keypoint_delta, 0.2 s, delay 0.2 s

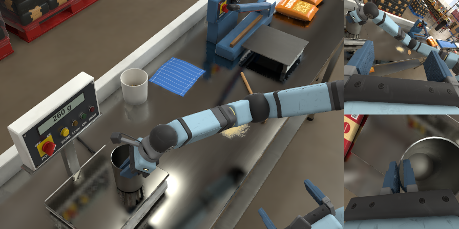R -115 949 652, -61 79 -7, -12 0 99, 11. L 236 666 386, -36 13 92, 84 -39 38, 94. Camera 2040, 1 73 68, 100 -2 0

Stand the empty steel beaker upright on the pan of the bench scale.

R500504501505500468497499533 L500500500
